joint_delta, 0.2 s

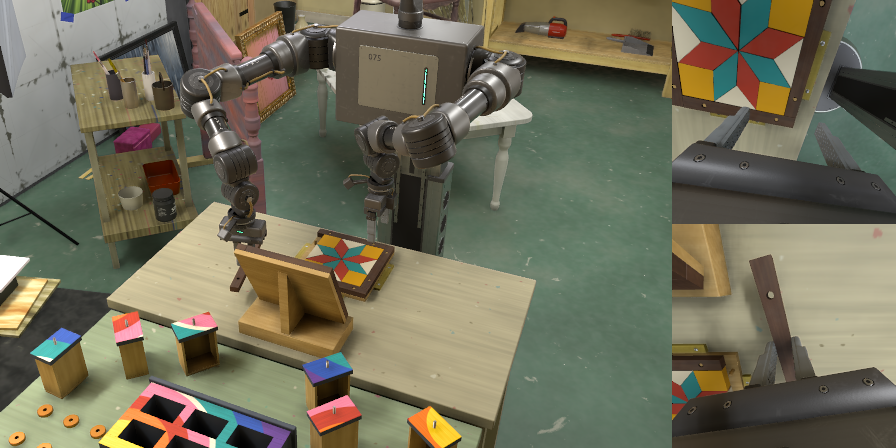R joints 85 30 -112 89 -65 -4 -44, 535 -251 886, 1 0 -100, 23 -97 0, 22. L joints 87 -7 -115 125 -71 -16 -50, 290 22 914, 0 0 -100, -100 0 0, 91. Torso joints 824. Base. Camera 1756 539 1948, -77 -33 -55, -40 91 1

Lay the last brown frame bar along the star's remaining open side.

R482486525643459434702494 L508622476580506463453519 B500500500
